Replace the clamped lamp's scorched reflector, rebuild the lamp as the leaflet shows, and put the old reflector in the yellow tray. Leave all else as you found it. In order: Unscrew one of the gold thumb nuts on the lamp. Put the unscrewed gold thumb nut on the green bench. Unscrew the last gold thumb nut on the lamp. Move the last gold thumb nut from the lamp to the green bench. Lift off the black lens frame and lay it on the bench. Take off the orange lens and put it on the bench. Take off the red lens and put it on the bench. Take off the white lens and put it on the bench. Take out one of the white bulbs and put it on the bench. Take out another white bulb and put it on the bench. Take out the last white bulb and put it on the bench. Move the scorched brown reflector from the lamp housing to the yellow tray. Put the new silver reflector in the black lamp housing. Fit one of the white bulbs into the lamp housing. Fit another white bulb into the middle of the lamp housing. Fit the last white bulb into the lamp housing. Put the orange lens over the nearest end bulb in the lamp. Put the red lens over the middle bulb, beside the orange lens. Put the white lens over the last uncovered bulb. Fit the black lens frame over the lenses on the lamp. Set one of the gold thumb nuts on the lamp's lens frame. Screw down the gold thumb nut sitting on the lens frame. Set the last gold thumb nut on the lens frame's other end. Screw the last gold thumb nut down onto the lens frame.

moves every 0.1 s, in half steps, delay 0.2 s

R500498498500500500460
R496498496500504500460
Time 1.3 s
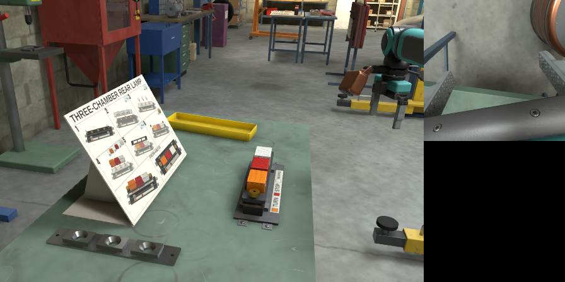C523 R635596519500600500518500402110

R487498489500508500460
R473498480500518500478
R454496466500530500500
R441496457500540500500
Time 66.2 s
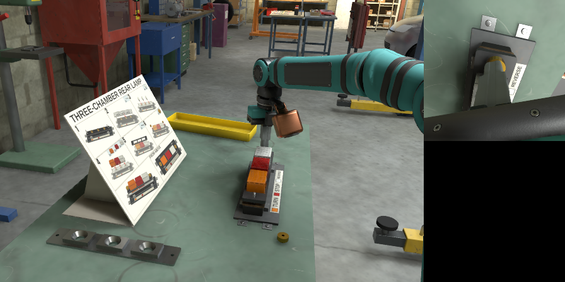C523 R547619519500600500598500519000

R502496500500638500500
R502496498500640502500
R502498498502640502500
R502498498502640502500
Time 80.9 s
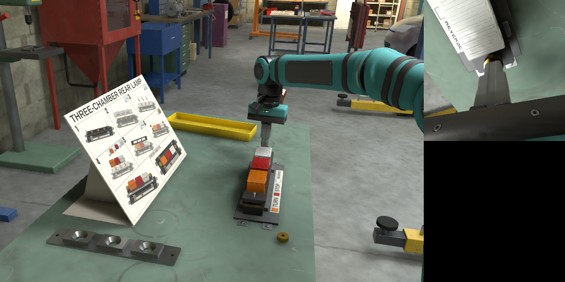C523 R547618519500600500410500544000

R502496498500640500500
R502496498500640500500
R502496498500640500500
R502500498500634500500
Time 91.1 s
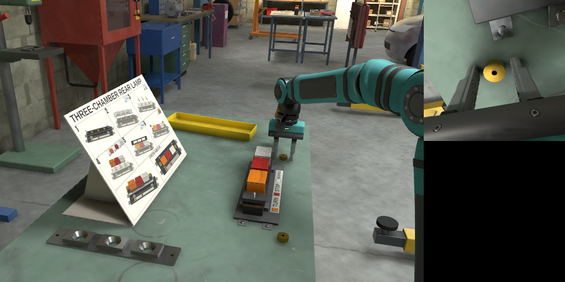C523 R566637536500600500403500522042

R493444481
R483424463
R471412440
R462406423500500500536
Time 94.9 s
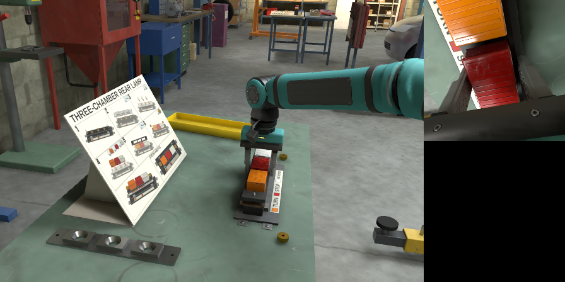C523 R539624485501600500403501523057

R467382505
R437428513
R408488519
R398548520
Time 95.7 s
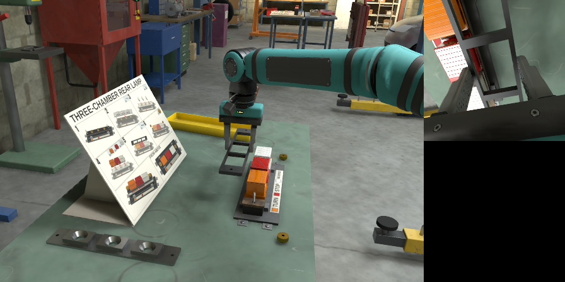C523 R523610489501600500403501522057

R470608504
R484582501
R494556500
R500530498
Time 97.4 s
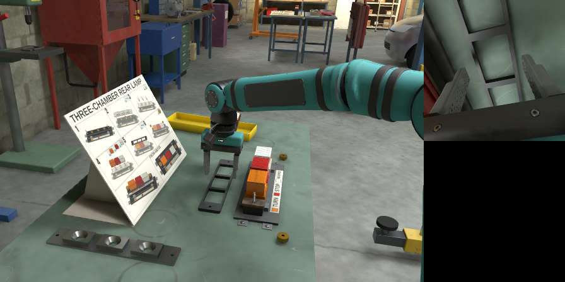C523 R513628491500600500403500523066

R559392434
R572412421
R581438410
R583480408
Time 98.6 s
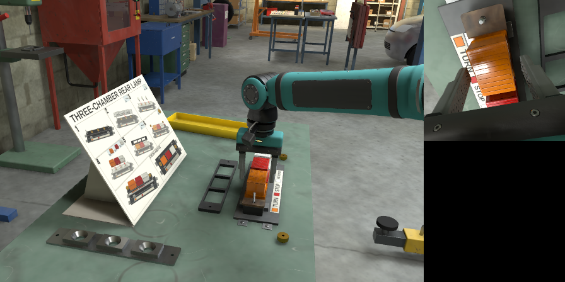C523 R535620466500600500403500523066

hold
R502498498502500500460
R502498498502500500460
R502498498500500500460
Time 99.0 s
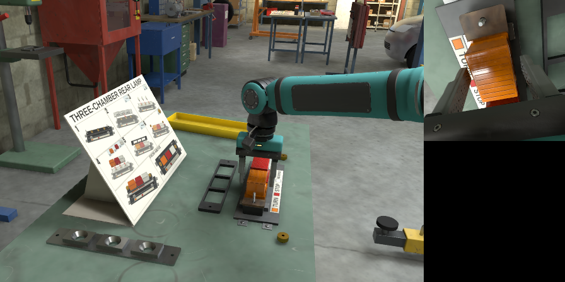C523 R535622466500600500403500522066

R502500498500500500460
R502500500500500500490
R502500500500500500490
R502500500500500500490
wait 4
R502486498
R502468498
R502436498
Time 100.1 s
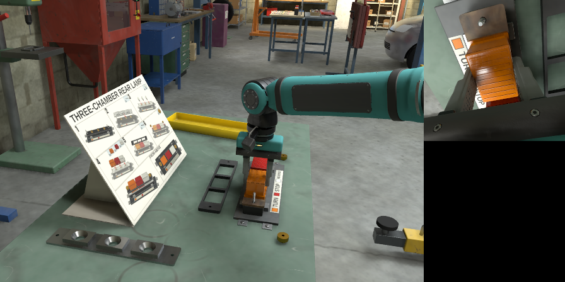C523 R535622466500600500403500522045

R498410494
R480408476
R457424457
R433466435
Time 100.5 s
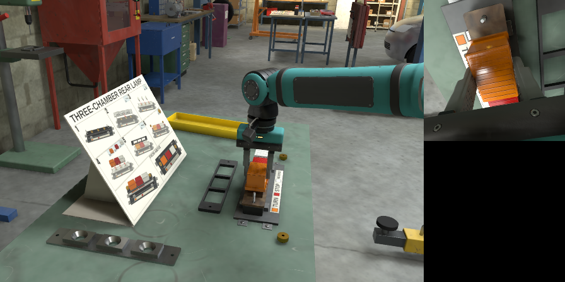C523 R535614466500600500403500523045

R418506421
R412542415
R413562413
R418578417
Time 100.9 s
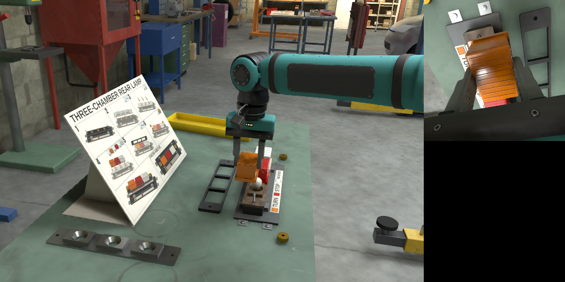C523 R526607458501600501403500522045

R426586424
R439588439
R455584454
R474568472
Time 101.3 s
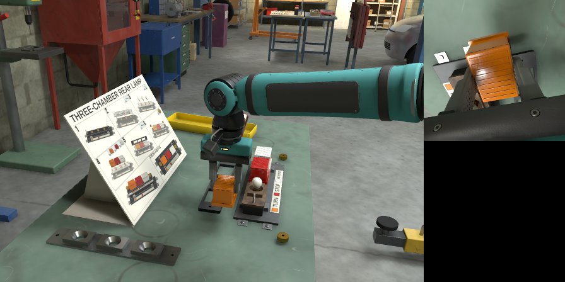C523 R512618445501600500403501522045

R489550485
R496528494
R500514496500500502521
hold
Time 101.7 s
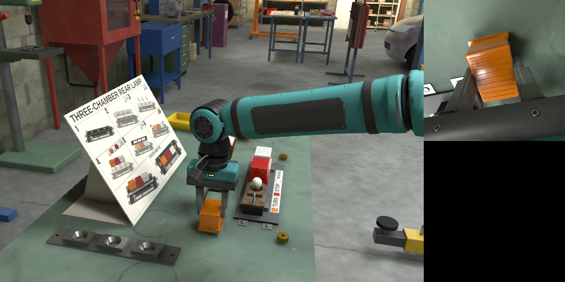C523 R506630439501600500403500522045

R502500498
hold
hold
hold
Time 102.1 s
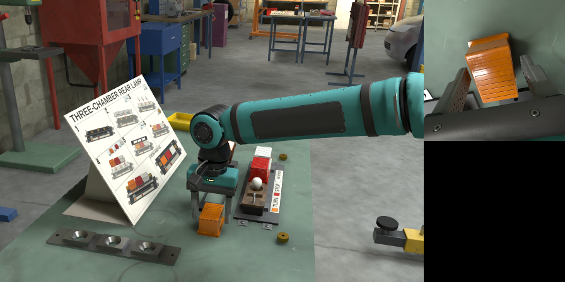C523 R506632439500600500403500522066

R502482498
R504464500
R506432504
R513408515
R531400541
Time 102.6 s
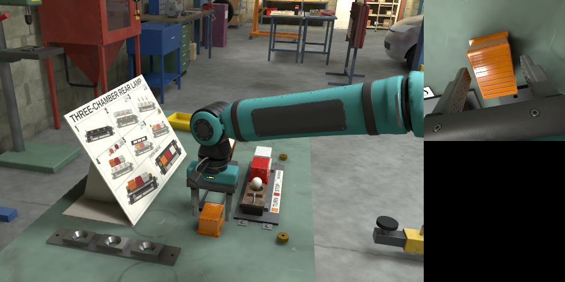C523 R506629439500600500403500522066

R551406566
R567420590
R576430602
R582440609
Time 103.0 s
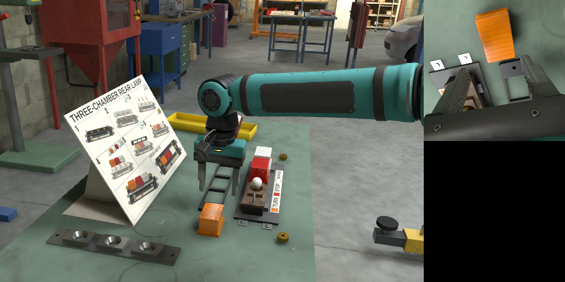C523 R511614446499600500403499522066

R583450613
R585462615
R587476617
R585504615
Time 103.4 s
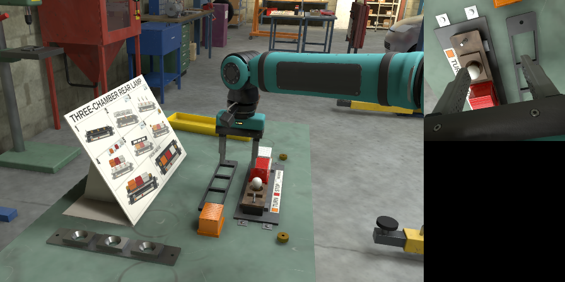C523 R523605463499600499403499522066

R580532607
R560568579
R538592549
R520590522
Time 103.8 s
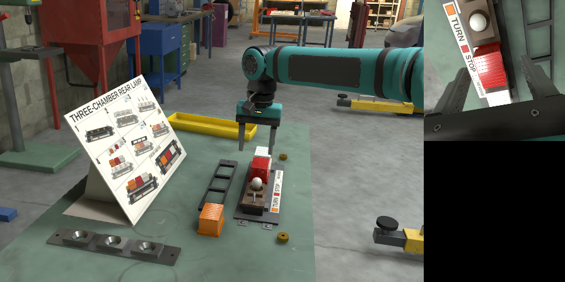C523 R536606481499600499403499522066

R509574509
R506546502
hold
hold
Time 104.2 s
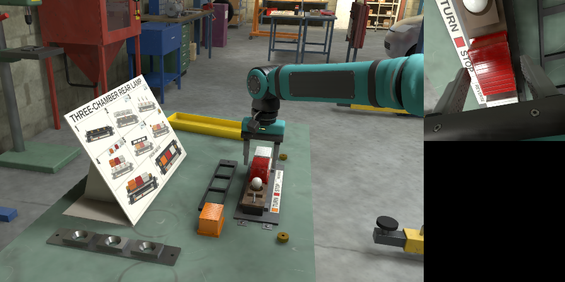C523 R539620485500600500403500522066

hold
hold
R502500498500500500460
R502500498500500500460
R502500498500500500460
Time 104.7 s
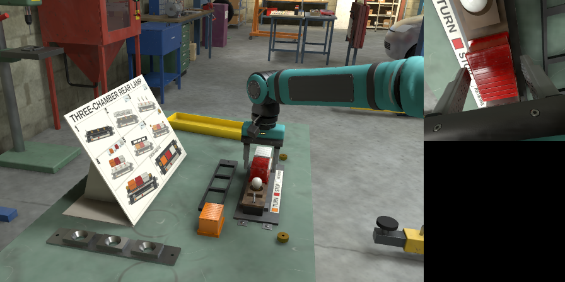C523 R539622485500600500403500522066

R502498498500500500490
R502498498500500500490
R502498498500500500490
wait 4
R502486498
R502470498
R502442500
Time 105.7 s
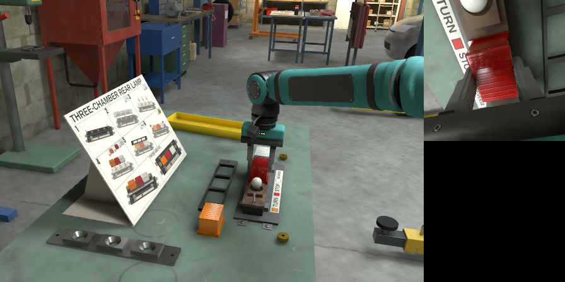C523 R539622485500600500403500522045

R498418500
R480408496
R458418495
R427456490
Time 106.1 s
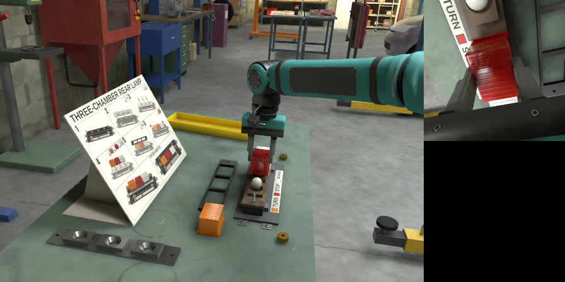C523 R539613485500600500403500522045

R400498490
R383532487
R377548486
R379558486
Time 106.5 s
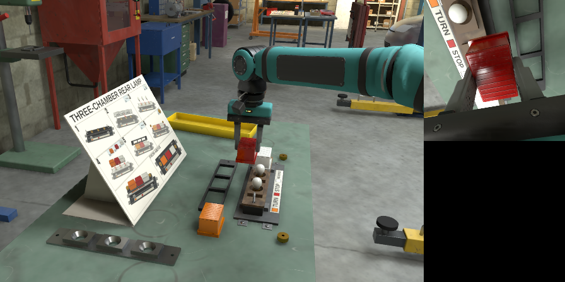C523 R527607484500600500403500522045

R381562487
R385568487
R389570487
R403570488
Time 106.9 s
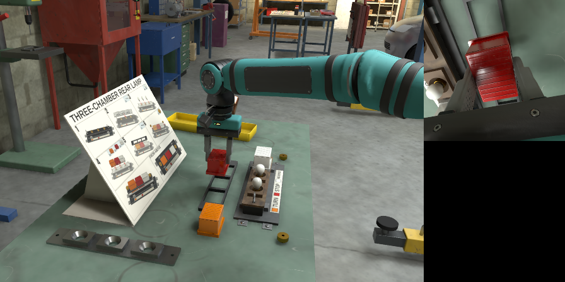C523 R508616483501600500403501522045

R423564490
R448550492
R472536496
R488520497
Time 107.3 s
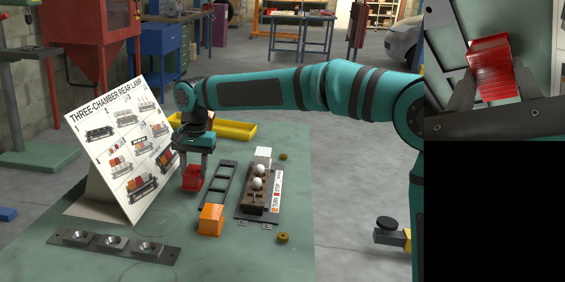C523 R492628481500600500403500522045

R498510498500500500521
hold
hold
hold
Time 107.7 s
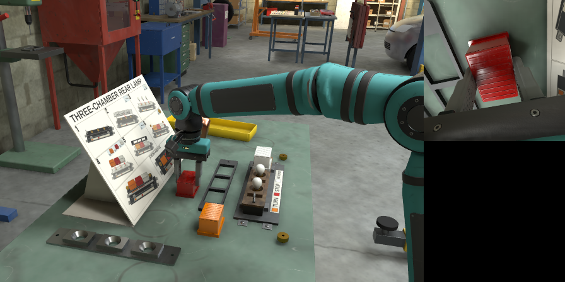C523 R490632481500600500403500522045

hold
hold
hold
R502498500
hold
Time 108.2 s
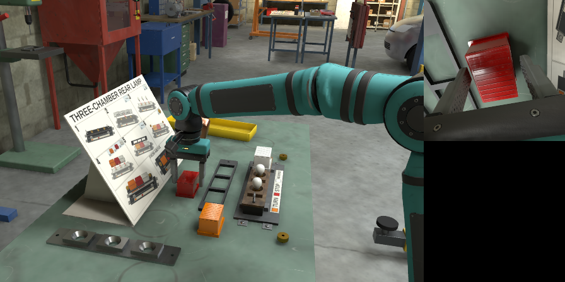C523 R490632481500600500403500522066

hold
R502484498
R502466498
R504436498
R508412501
R531398510
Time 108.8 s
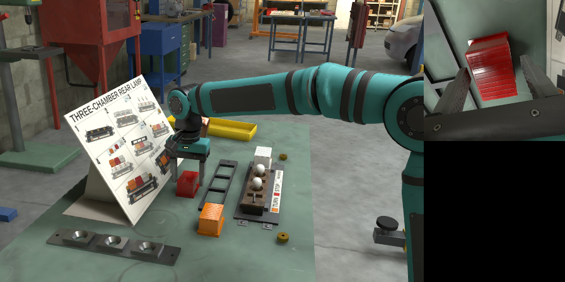C523 R490630481500600500403501522066

R556394522
R584406535
R601420542
R613434549
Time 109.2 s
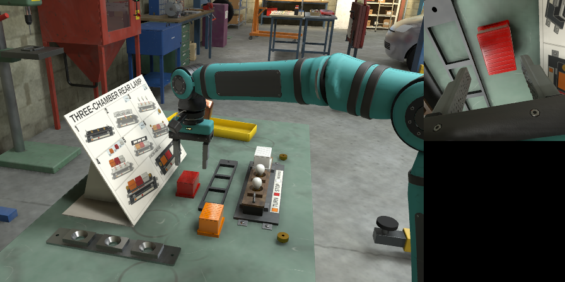C523 R493616483500600500403500522066

R618444551
R622458554
R626468554
R628484554
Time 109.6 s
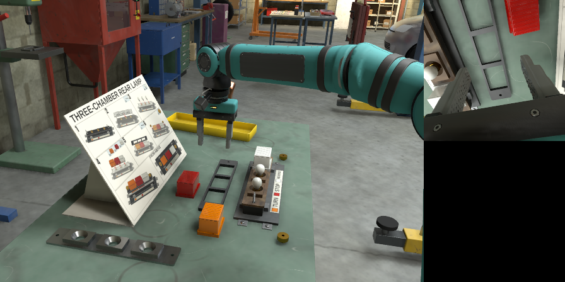C523 R509605490500600500403500522066

R626500554
R618528549
R605554544
R576582530
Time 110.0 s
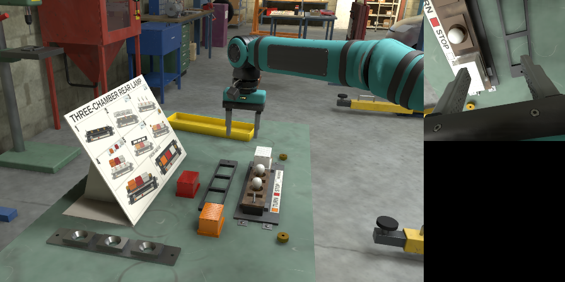C523 R529602499500600499403500522066

R547594518
R521586508
R510566503
R504540500
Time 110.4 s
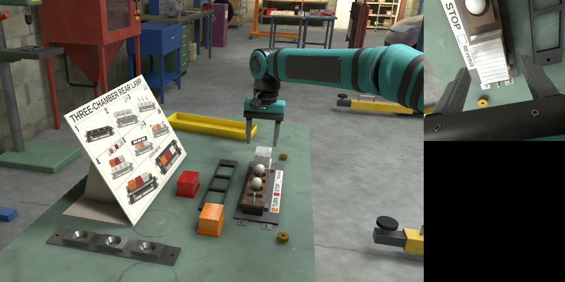C523 R543612504500600499403500522066

R504520498
hold
hold
hold
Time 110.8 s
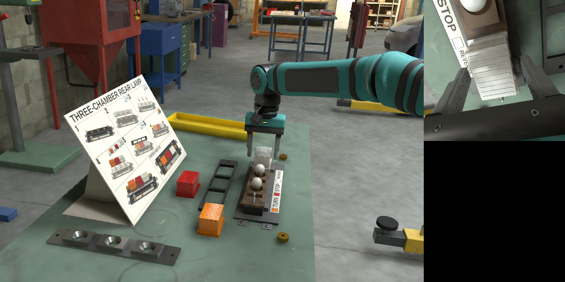C523 R544621505500600500403501522066

R502498498500500500460
R502498498500500500460
R502498498500500502460
R502498498500500502490
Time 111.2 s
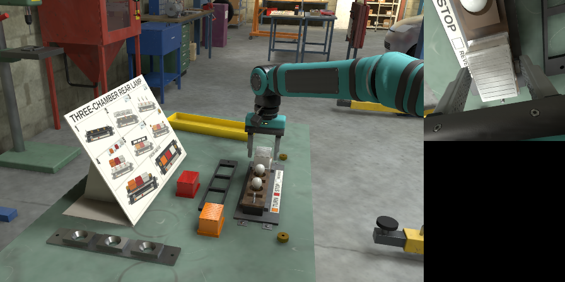C523 R544622505500600500403501522053

R502498498500500500490
R502498498500500500490
hold
hold
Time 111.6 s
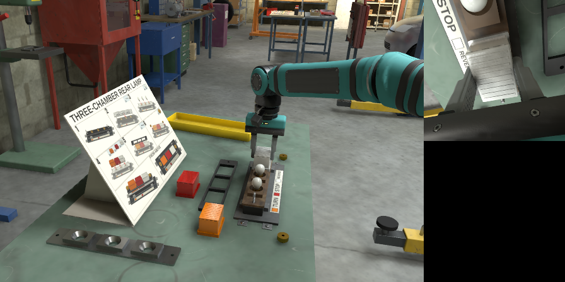C523 R544622505500600500403500522045

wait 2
R500486498
R500470498
R502440498
R502414504
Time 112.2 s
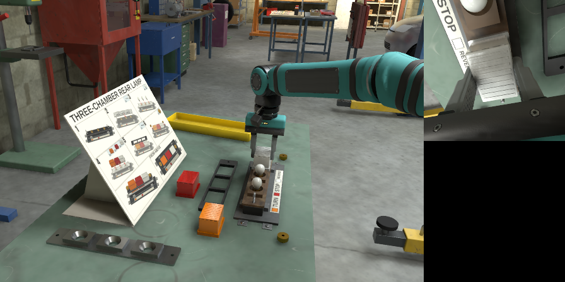C523 R544621505500600500403500522045

R492402523
R480410551
R468452582
R460498603
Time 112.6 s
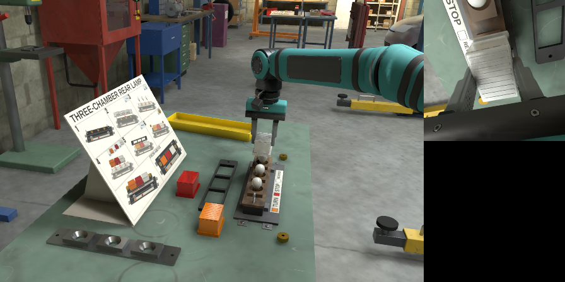C523 R543611506500600500403500522045

R455542611
R455568611
R458584605
R462592597
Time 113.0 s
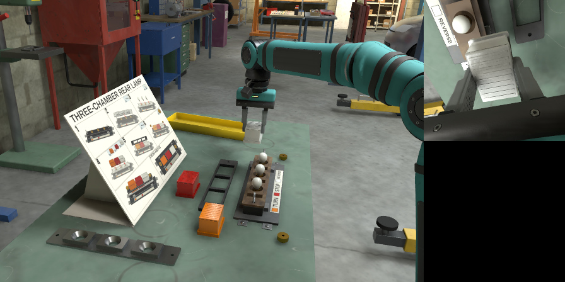C523 R537607520500600499403500522045

R468592582
R475586564
R485570539
R492550521
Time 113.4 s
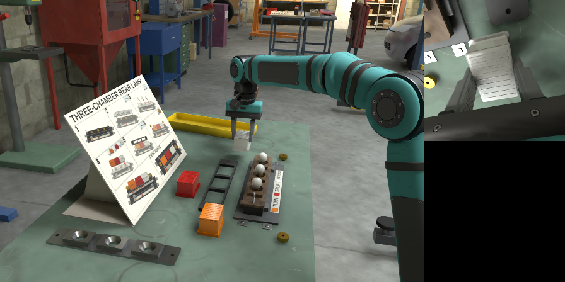C523 R530623538500600499403501522045

R499528508
R502512502502500500521
R502504500
hold
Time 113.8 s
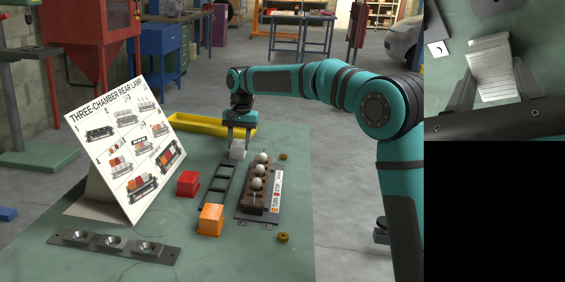C523 R529631541500600499403500522045

hold
hold
hold
hold
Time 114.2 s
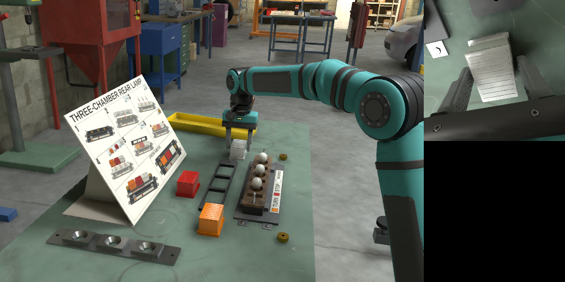C523 R529632542500600500403500522066

hold
R502484498
R502466496
R503434492
R504410480
R506400452
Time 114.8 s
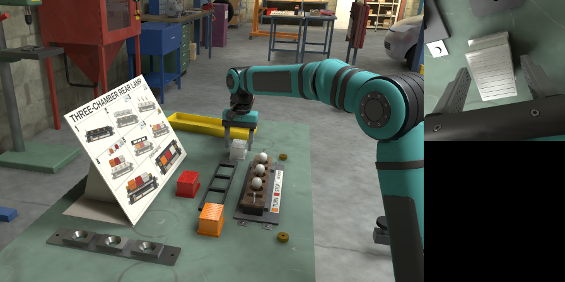C523 R529630542500600500403500522066

R508402420500500500493
R512414395
R514426379500500500493
R514438371
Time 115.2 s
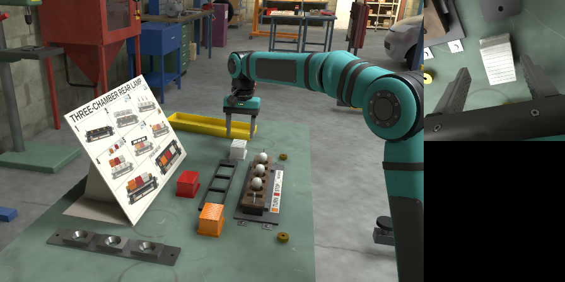C523 R529617536500600500403500522059

R514446367500500500493
R515456363
R515462361
R515472357
